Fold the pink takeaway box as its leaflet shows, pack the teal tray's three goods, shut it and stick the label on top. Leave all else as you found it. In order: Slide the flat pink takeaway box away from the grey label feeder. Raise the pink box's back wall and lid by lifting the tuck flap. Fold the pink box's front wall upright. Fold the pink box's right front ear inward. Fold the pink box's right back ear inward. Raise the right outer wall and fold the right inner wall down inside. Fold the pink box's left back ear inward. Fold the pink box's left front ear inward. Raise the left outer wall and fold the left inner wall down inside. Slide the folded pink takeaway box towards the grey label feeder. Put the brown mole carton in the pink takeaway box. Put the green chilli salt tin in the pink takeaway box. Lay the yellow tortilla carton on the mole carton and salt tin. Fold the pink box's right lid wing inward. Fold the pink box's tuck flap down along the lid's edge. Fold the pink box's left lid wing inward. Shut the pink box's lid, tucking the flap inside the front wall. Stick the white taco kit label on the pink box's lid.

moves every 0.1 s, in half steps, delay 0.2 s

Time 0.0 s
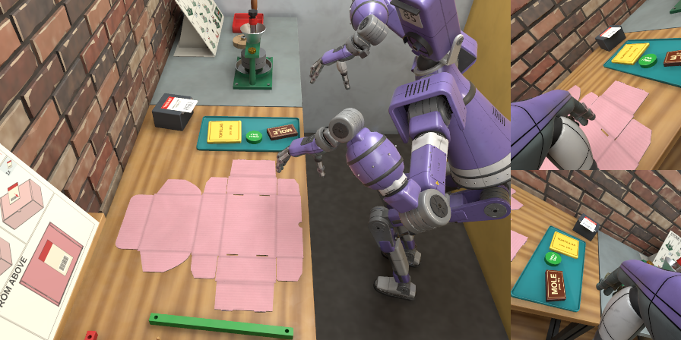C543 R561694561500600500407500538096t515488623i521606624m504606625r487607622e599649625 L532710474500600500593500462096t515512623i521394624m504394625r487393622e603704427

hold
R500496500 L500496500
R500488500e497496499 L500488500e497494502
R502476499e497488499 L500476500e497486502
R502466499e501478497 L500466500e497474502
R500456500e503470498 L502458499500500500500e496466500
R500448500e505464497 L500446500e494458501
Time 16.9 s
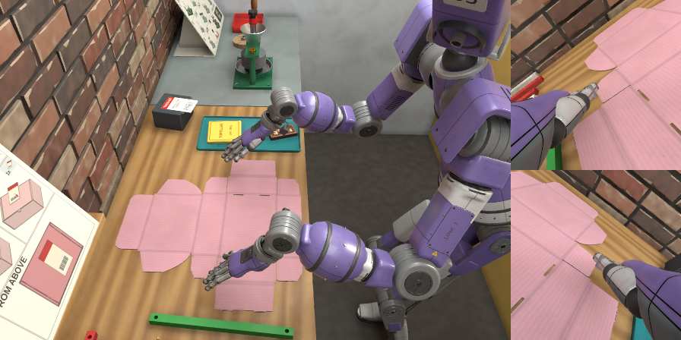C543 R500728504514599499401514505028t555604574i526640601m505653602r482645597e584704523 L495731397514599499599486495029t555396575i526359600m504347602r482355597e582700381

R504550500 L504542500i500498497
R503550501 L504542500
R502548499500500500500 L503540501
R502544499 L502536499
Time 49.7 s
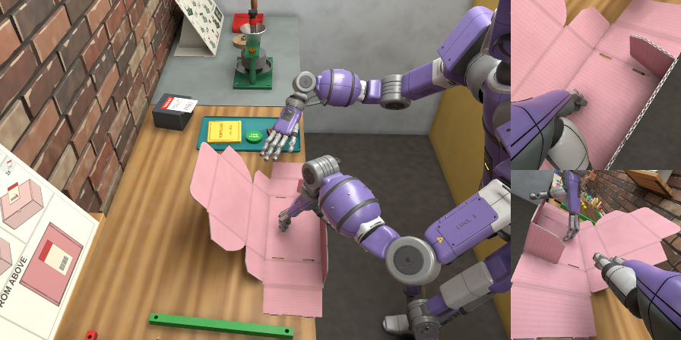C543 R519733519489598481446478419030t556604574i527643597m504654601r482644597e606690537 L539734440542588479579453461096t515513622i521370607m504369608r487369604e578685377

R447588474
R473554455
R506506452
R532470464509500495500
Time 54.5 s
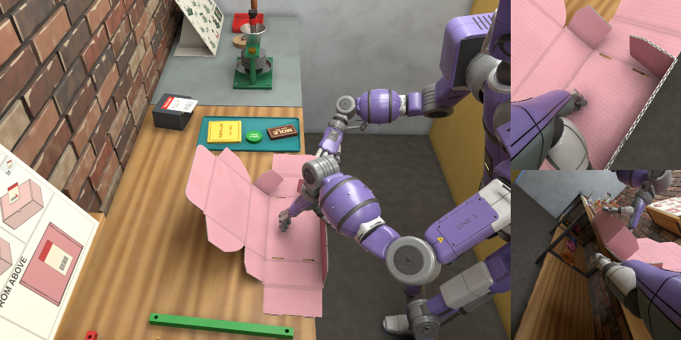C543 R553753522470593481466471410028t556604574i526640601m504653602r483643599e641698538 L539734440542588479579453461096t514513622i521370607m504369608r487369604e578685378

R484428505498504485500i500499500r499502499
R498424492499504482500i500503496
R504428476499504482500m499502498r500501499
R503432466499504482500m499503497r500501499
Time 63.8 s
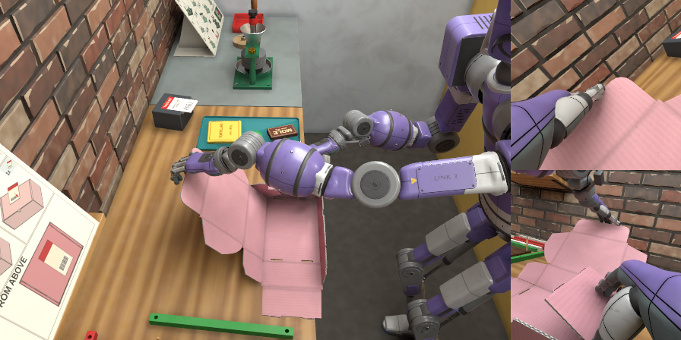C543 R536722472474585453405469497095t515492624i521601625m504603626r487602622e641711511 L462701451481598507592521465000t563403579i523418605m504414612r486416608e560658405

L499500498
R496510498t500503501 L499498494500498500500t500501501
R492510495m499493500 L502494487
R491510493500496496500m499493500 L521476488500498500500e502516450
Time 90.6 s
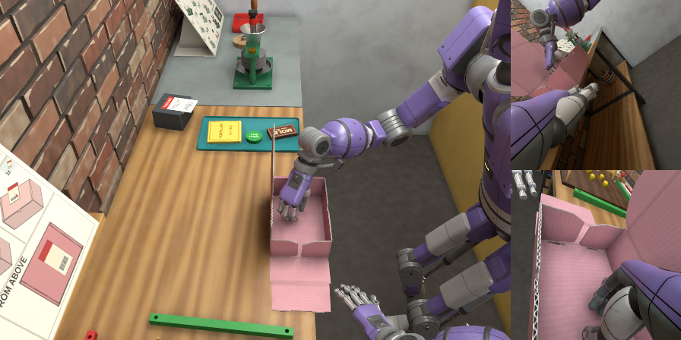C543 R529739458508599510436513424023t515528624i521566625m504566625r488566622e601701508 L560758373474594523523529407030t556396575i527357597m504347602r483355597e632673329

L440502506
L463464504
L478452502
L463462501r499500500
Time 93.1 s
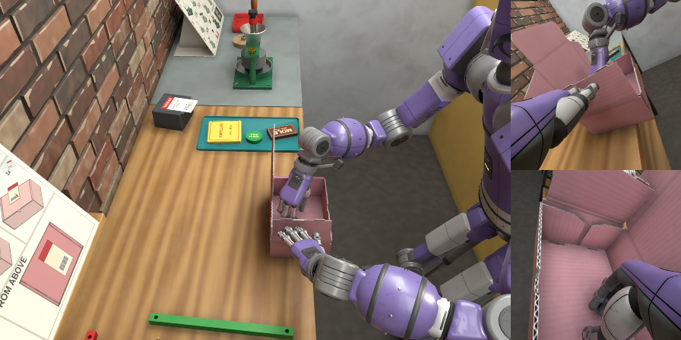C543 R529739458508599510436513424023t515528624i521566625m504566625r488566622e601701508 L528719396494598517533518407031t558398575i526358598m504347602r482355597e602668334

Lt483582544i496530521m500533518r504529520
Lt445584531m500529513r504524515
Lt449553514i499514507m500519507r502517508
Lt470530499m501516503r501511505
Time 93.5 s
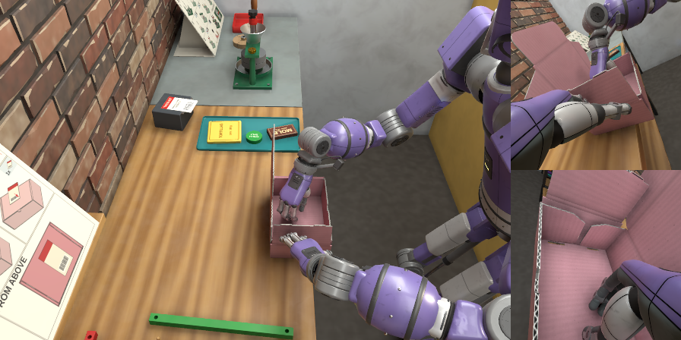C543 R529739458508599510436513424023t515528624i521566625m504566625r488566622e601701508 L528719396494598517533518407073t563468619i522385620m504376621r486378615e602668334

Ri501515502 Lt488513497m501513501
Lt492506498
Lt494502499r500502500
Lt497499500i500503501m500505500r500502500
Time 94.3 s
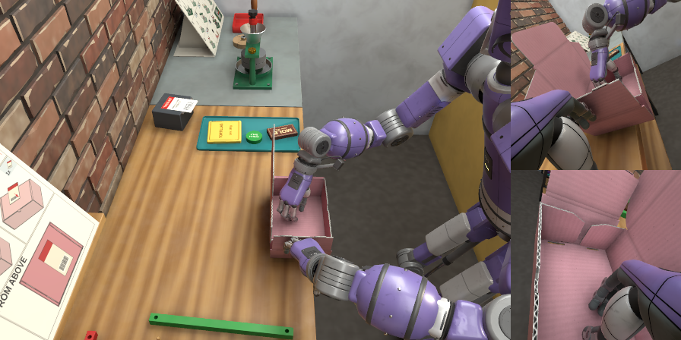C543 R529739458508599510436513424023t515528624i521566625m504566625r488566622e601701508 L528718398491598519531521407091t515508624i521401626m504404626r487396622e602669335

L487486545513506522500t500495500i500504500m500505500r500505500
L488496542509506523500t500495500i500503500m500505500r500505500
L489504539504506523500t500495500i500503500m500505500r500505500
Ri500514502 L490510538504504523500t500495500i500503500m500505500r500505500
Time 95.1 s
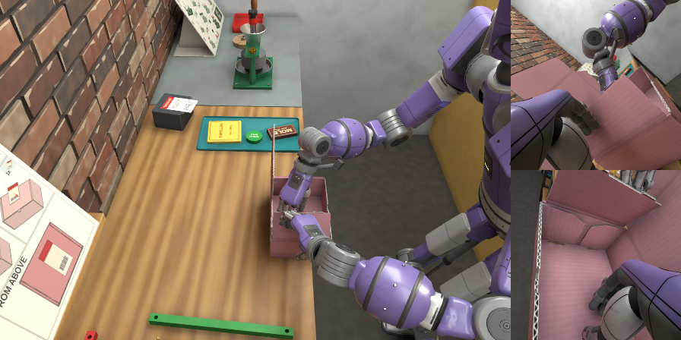C543 R529739458508599510436513424023t515528624i521566625m504566625r488566622e601701508 L522715416464587535513542410063t515493624i521416626m504417626r487409622e603679341

L492526530494500517500t500496500i500505500m500505500r500505500
L493526527491498517500t500496500i501505500m500506500r500505500
L496530521491498517500t500496500i501506500m500506500r500505500
L496530516493500516500t500496500i500506500m500506500r500505500
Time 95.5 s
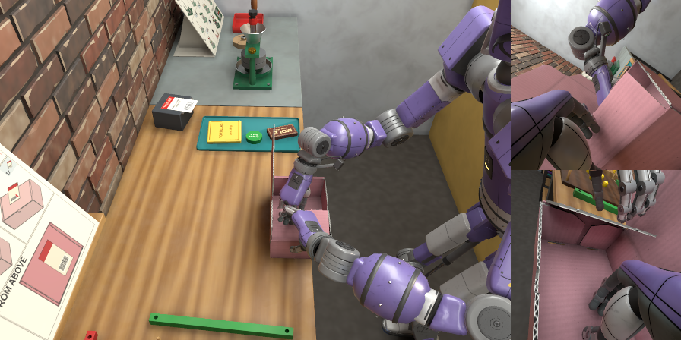C543 R529739458508599510436513424023t515528624i521566625m504566625r488566622e601701507 L521719424452581534506541409049t515488624i521423626m504424626r488417622e603683344

L496532512493500516500t500496500i500506500m500506500r500505500
L493532509491500517500t500496500i500506500m499506500r500505500
L495530503490500515500t500496500i500506500m499506500r500505500
L494526501493500511500t500501500i500500499m500506500r500505500
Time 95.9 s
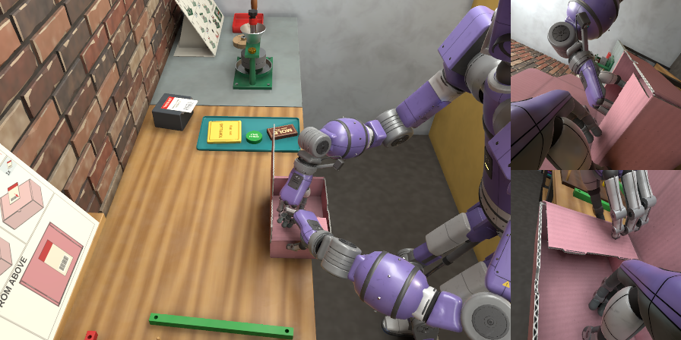C543 R529739458508599510436513424023t515528624i521566625m504566625r488566622e601701507 L520725426443577529501537407038t515483624i521430626m504432626r488423622e604686347

L496524498491500505500t500501500i500499500m500506500r500505500
L495524496489500502500m500506500r500505500
L497526495481500500500t501491499i500504500m500503499r500508500
L498530497474500499500i500504499r500510500
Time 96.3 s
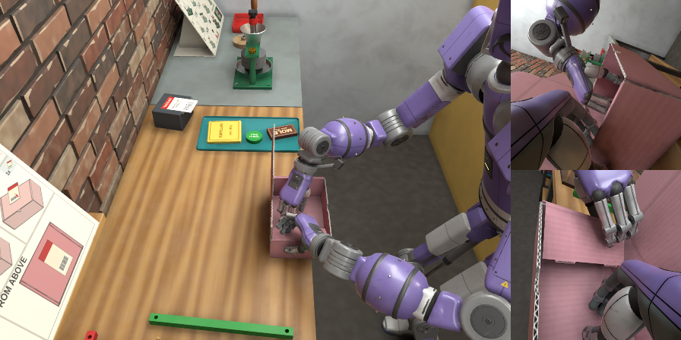C543 R529739458508599510436513424023t515528624i521566625m504566625r488566622e601701507 L519729426438575525499531405035t515484624i521430626m503437626r488430622e604687348

L498530497469500500500i500503499r500507500
L499530498469498500500t501493499i500505499m501506498r500504500
L498524497471498499500t501493499r500503500
L497518495477500497500t501493499i500505499m500506498r500503500
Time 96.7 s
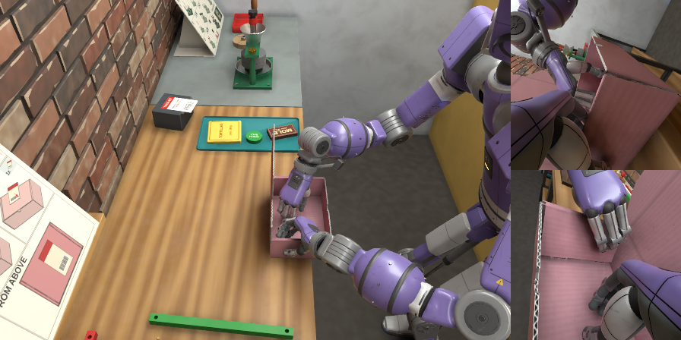C543 R529739458508599510436513424023t515528624i521566625m504566625r488566622e601701507 L519734425438578510499512401025t515476624i521435625m504438625r488439622e602687349

L497512490485500498500t501492499i500505499m500506499r500503500
L497512488t501491499m500507499
Ri500513502 L497510483495498499500t501490498i500506498m501507498
L495510480t501490497i500508498m501508497r500504499
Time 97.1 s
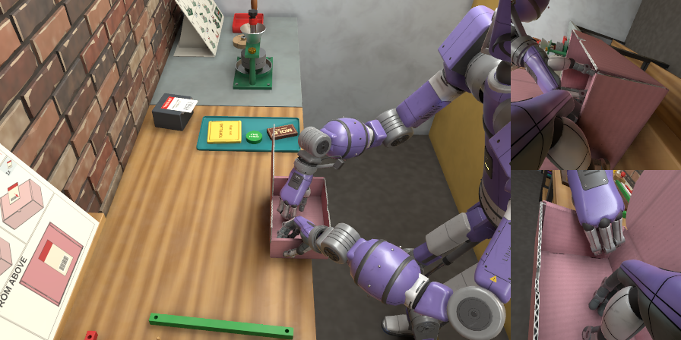C543 R529739458508599510436512424023t515528624i521567625m504566625r488566622e602701508 L519735425438578502498502400021t515474624i521436625m503439625r488442622e600687351

Ri500512502 L495508480t501490497m501509497r500504498
Ri500511502 L496506481t501489497i500509498
L497506483t501488497i500510497m501509497
Ri500508502 L496504486t501487497m501509497
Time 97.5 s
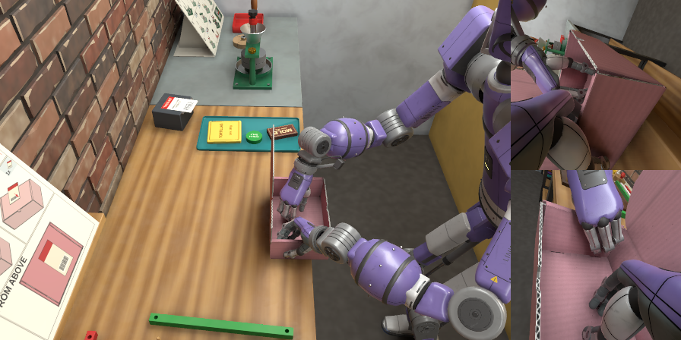C543 R529739458508599509436512424024t515528624i521569626m504566625r488566622e601701507 L519735423438578502499501400020t516472623i521436625m504439625r487443622e600687350

Ri500507501 Lt500486496i499511497
Ri499505501 L497502490t500485495i499511496m500510496
Ri499504501 Lt500484495i499512496
Ri499503501 L497500490t500483495i500513496r501503499
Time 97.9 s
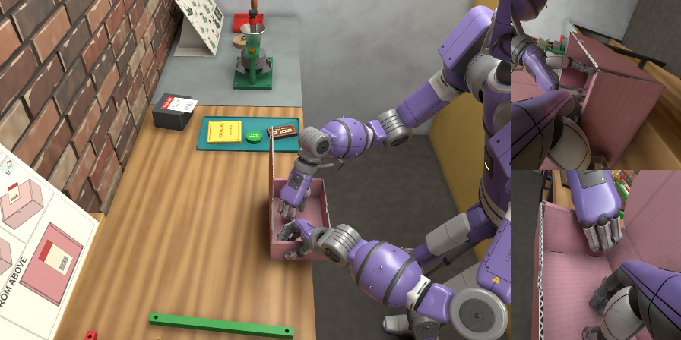C543 R529738457508599509437512424025t515528624i521570627m504566625r488566622e601701507 L519735422438578501499501400019t516472623i521437625m503440625r487443621e601686349

Ri499503501 Lt500482494i500513495m501511496
Ri499502500 L495498491
Ri499501500 Lt500480493i499515495
hold
Ri499500500 Lt500478492i499516494m501512495r500504499
Ri499499500
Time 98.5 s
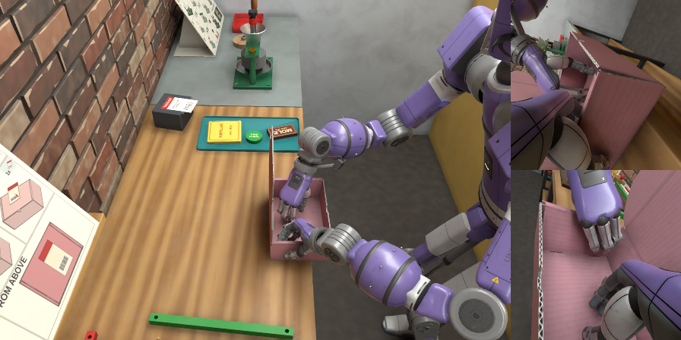C543 R529739457508599509437512424025t515528624i521570626m504566625r488566622e601701507 L519735422438579501499501400018t516471623i521437625m503440625r488443621e600686349

Ri499498500 Lt501476491i500517493
L497496490
Ri500497500 L497492490t501474490i499518493m501513495
L496490493
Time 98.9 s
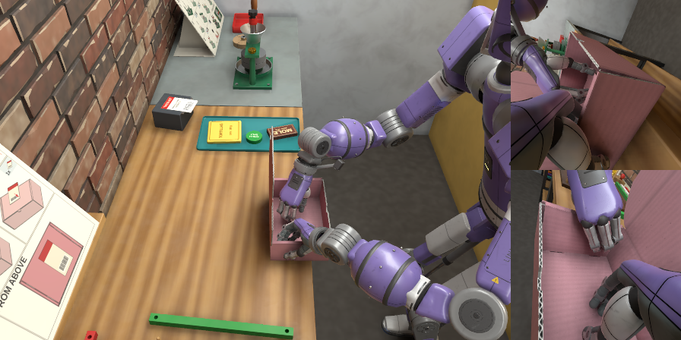C543 R528739457508599509437512424025t515528624i521569626m504566625r488566622e601701507 L519735422438579501498501400018t516471623i521437625m503440625r487443622e600686349

Ri499496500 Lt501470488i499522492m501517494r501506498
Lt500469487i500521492
Ri499496499 L495490496t500468486m502515494r501505498
Lt500469486i499515494m502514495r501506498
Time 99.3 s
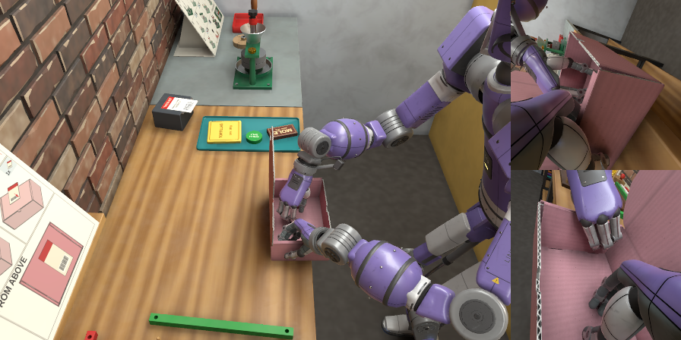C543 R528739457508599509437512424023t515528624i521567626m504566625r488566622e601701507 L519735421438579501499500400004t517465623i521447622m503447624r488446621e601686349

Lt500468485i499516493m502515494
Lt501467484i500518492m502516493
hold
Ri500496500 Lm504514493
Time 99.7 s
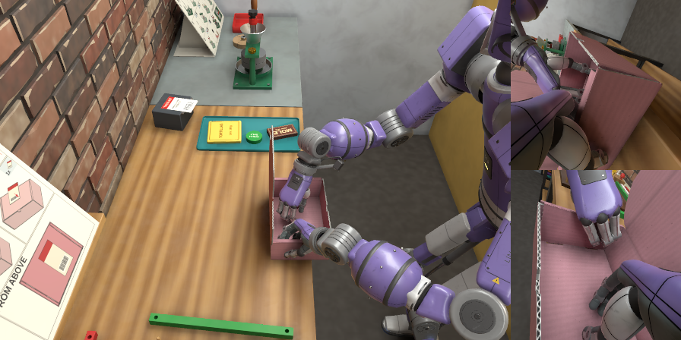C543 R528739457508599509436512424023t515528624i521567625m504566625r488566622e601701507 L519734422439579501498500400004t515466623i517448623m501448626r488447621e600686349

L493492497t500474489i502513495m504511495
L493494497t498479492i502510496m502510496r500504498
L495502496500498504500t497483494i502507497m500509496r500503499
L496510498501498506500t496486495i501506498m500508497
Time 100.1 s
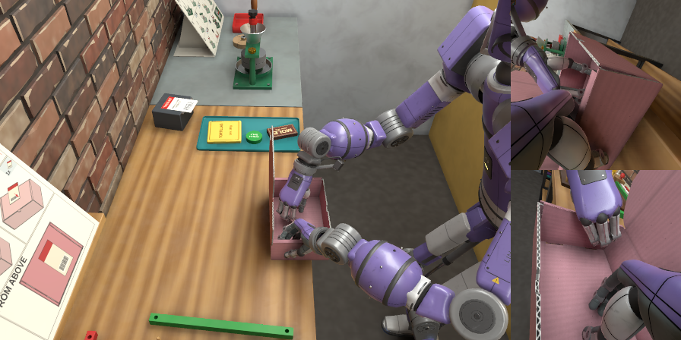C543 R528739457508599509436512424023t515528624i521567626m504566625r488566622e601701507 L519734422439579501498500400004t516466624i519447624m505447626r488447621e600686349

Ri500495499 L497518495501498509500t496487496i501504499
L497524495500498507500t496489496i500503499m500508496
L497530495500500507500t497490497
L497536495500500504500i500502499m500507497
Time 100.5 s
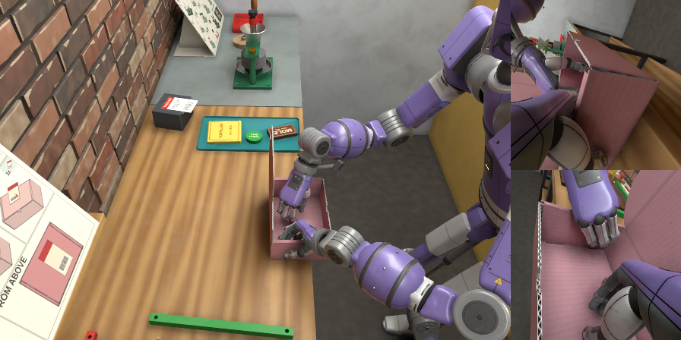C543 R528739457508599509436512424023t515528624i521565625m504566625r488566622e601701507 L519735422434575501499501400005t514467623i521447624m504447627r488447621e603687349

L497534495499498503500t502490498r500502499
L499532494499498503500t506489497i500502499r500501500
Ri500499500 L499532494m501506497
Ri500500501
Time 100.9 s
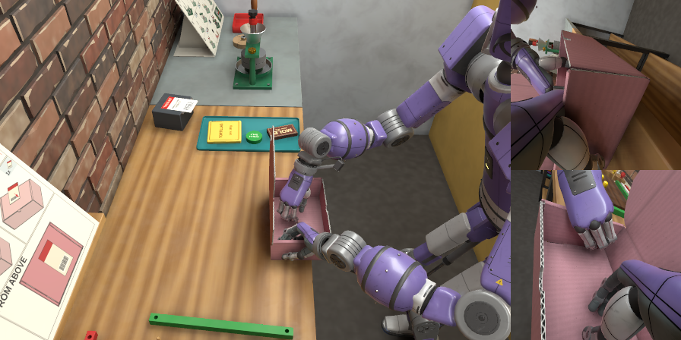C543 R529739457508599509436512424022t515528624i521563625m504566625r488566622e601701507 L519738422431572502499501400005t511468623i521448624m504448626r488447621e604689349

hold
Ri499501501m500500501 Lt505489498
hold
Ri500502500
hold
Ri500503501 L499532494498500504500
Ri500503501 L499536494499500505500
Ri500504501
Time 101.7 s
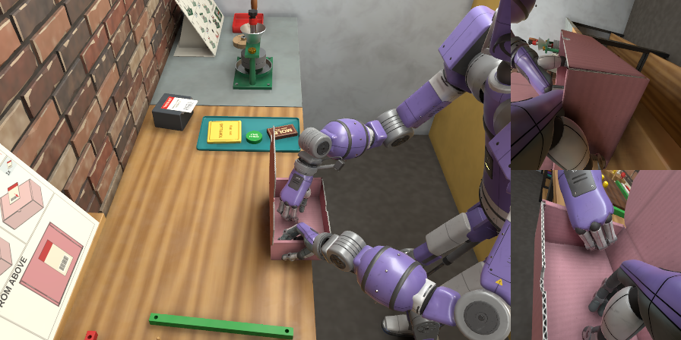C543 R529739457508599509436512424022t515528624i521563625m504566625r488566622e601701507 L519738422431573501499501400005t511468624i521448624m504448626r488447622e604689350

hold
hold
R499510503502500499500i501504501 L500518496499500503500
R500506500i501505501 L499502498500500500500
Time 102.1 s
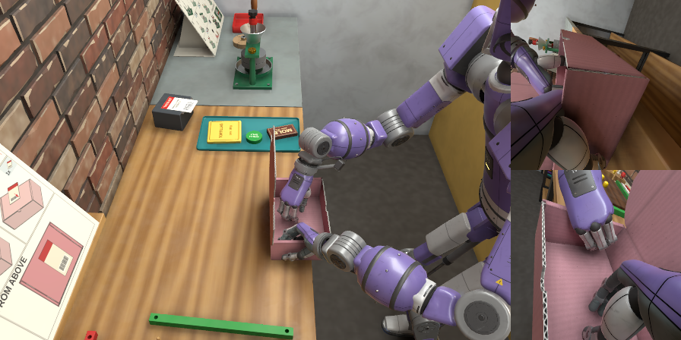C543 R529739457508599510436512424022t515528624i521564625m504566625r488566622e601701507 L519738422431573501500501400006t511468624i520448623m504448626r488447621e604689350

R500504500500500500500 L497500499
hold
Ri500506501
Rm500501500
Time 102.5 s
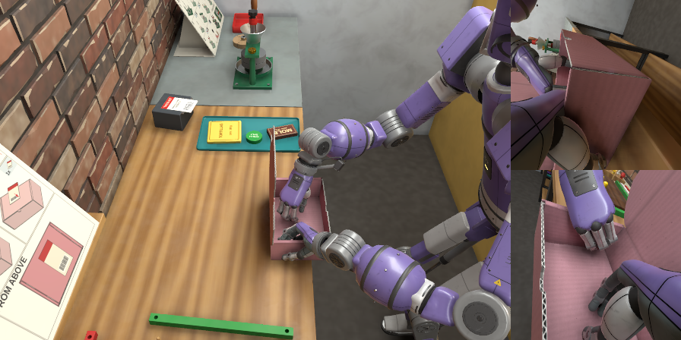C543 R529739457507599509436512424022t515528624i521565625m504565625r488566622e602702507 L519737422432573501500501400006t512468624i521448624m504448626r488447622e604689349

Ri500505501m500501500 B501500500
Ri500505502 B509499500
B522497500
B537494500
Lt502489497 B550492500
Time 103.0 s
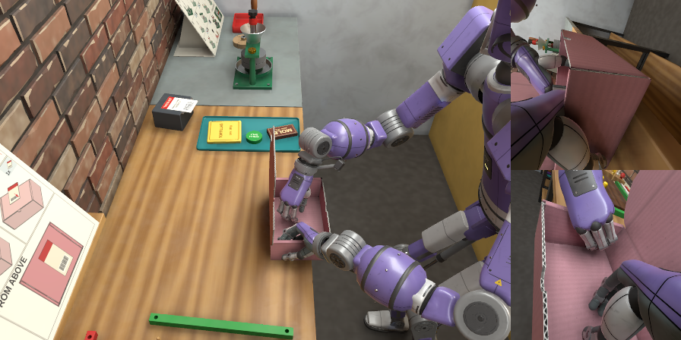C543 R526739458507599509436512424023t515528624i521567626m504566625r488566622e598702508 L516737422431572501500501400006t512468624i521448624m504448626r488447622e600689350

B558492500
Ri500503500 B561492500
B558492501
B551492501
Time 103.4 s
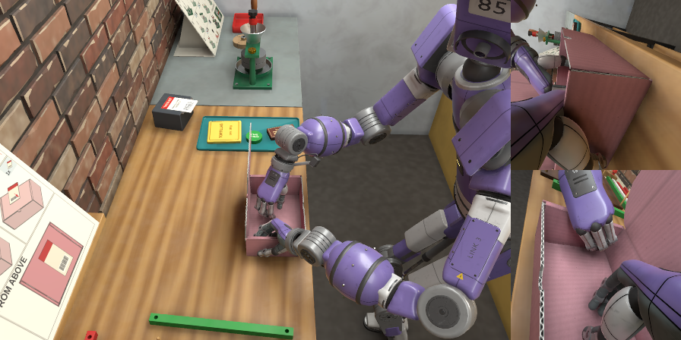C543 R503739462507599509436511424023t515528624i521566626m504566625r488566622e576702512 L493737427431572501500501400006t512468624i521448624m504448626r488447622e578689354

B538494500
L503502498 B524496500
hold
hold
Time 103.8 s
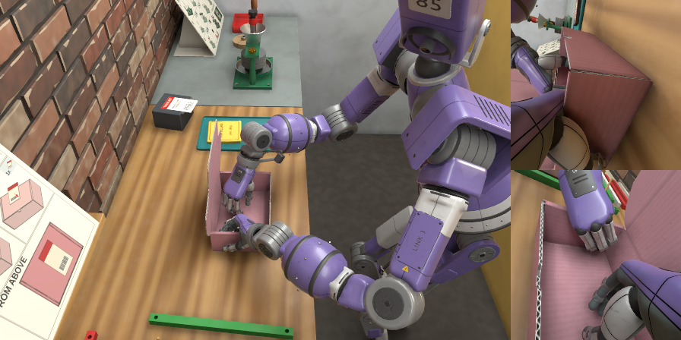C543 R486739465508599509437511424023t515528624i521566625m504566625r488566622e559702516 L476737430431573501500501400006t512468624i521448624m504448626r488447622e561689358

hold
hold
Ri500502501
Lt501489497i500501500
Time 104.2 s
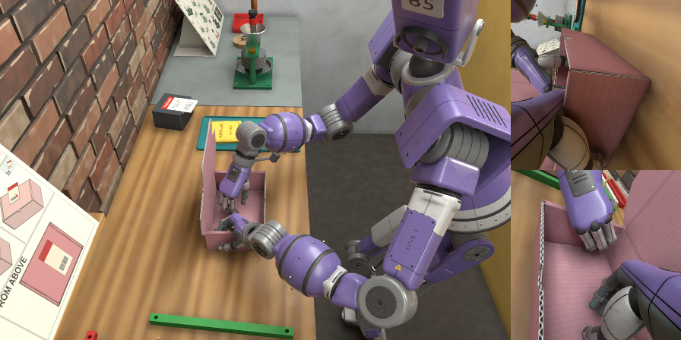C543 R486739465507599509436511424024t515528624i521567626m504566625r488566622e559702516 L476737430431572501500501400006t512468624i521448624m504448626r488447622e561689358

Ri500502501
R502506503
Ri500501500
hold
R500500500500500500500t500498500i500502500m500501500r500502500 L500500500t502491497
R500498500t500493500i500508500m500506500r500507500 Lt501496499i500501500m500502499r500501500
R500496500t500488500i499516499m500512500r500512500 L500496500t499500500i500499500m500499500r500499500
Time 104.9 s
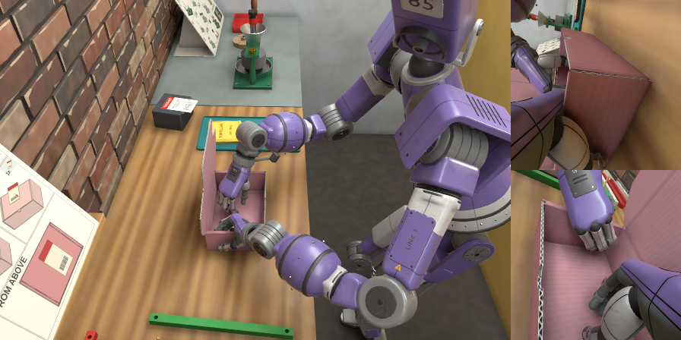C543 R486739465507599509436511424024t515528624i521567626m504566625r488566622e559702516 L476737430431573501500501400006t511468624i521447624m504448626r488447622e561689358

R498492501t500484500i499521499m500516500r500513500 L500492500t500501500
R498488501t500483500i500517499m500516500r500515500 L498488501t500501500i500498500m500498500r500498500
R500474500i501507500m500511500r500512500 L498474501t500502500i500497500m500498500r500497500
R502456499 L500454500t500503500i500496500m500496500r500496500
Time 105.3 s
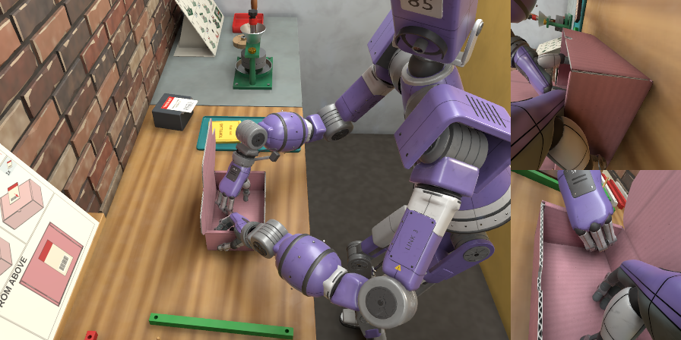C543 R486737465507599509436511424065t515508624i520590625m504586626r488585622e559701516 L476736430431572501500501400010t511471624i521446624m504446626r488445622e561688357

R504422500i500498501 L506422499t502508500i500489501m500487499r500491499
R513394502 L512394497t503512500i500484501m500482499r500488500
R527408537498488501500 L517410471511488487500i500485501r500484500
R540452586497474499500 L520454432525474471500t502504500m500491500
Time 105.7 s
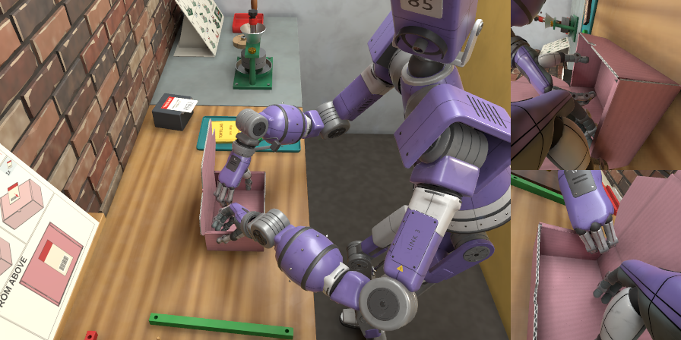C543 R487719466506599509437511423069t515505624i521589626m504589626r488589622e555699517 L477718430431573501500502400035t513480624i521432625m504430625r488434622e560684354

R549488620496464498500 L522492405533464462500t501500500i500496500
R550494631496460500500 L519498395536462460500
R550498631496460500500e555482588 L519500395538460458500
R549504629496462500500e554480577 L519500395536462460500
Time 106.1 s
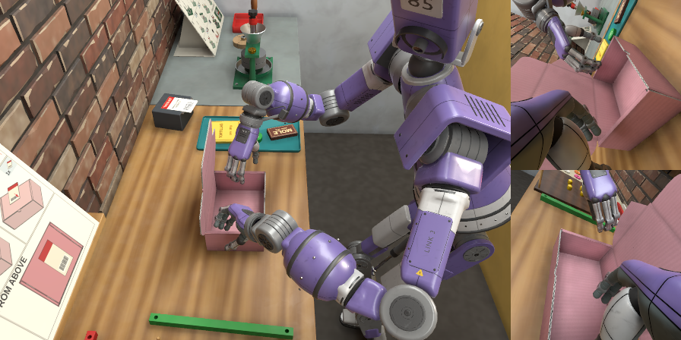C543 R497715489504600507458508410069t515505624i521588626m504589626r488589622e561696534 L483715411452587506528521406042t515482624i521426625m504425625r488425621e568675342

R552512630495460499500e557476575 L519502393535460458500
R555520626495460499500e556472569 L518500398535462458500
R556522628496460500500e553468561 L485500432527470467500
R554524624497462499500e549460559 L440500485516484484500
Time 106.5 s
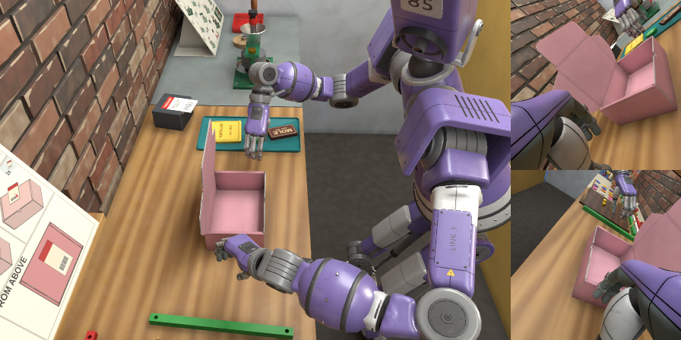C543 R506717512502600504481505402069t515505624i521588626m504589626r488589622e573692549 L487716392473595518556530423042t515482624i521425625m504425625r488425621e577662334

R553526627497460499500e545444567 L409502524507492491500
R553526627497460499500e537440562 L407500539
R552532618496464500500e527444549 L439500530
R548542607496466500500e517458532 L473498514
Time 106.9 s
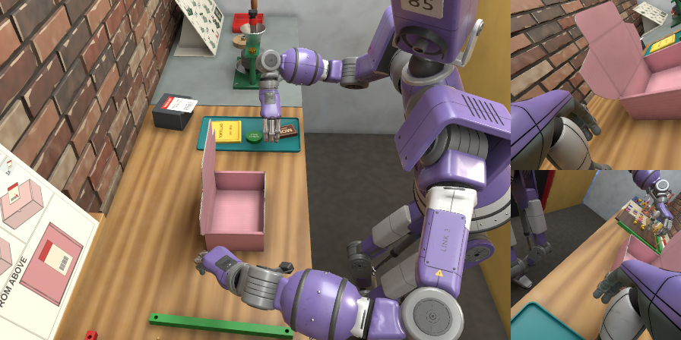C543 R517723541500600502512502401069t515505624i521588626m504589626r488589622e582682562 L471716394480595523565531430042t515482624i521425625m504425625r488425621e566672341

R535538577497474499500 L495500503
R515520533500486500500
R501504506
hold
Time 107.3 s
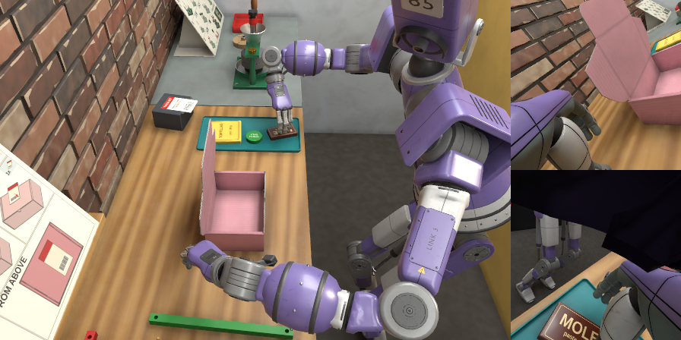C543 R523728553500600499526499404069t515505624i521588626m504589626r488589622e584676566 L469716395479595523565531430042t515482624i521425625m504425625r488425621e563673344

hold
hold
hold
R501500497 L503500501
hold
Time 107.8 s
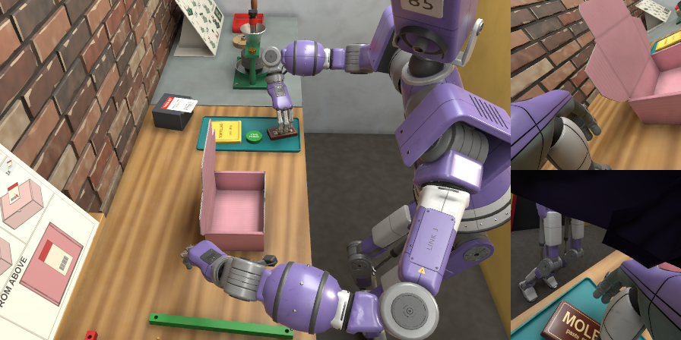C543 R523728554500600500527500404069t515505624i521588626m504589626r488589622e584676567 L469716395479595522565531430042t515482624i521425625m504425625r488425621e563673344

R502500499 L502500499
hold
hold
R500526504
R501550506
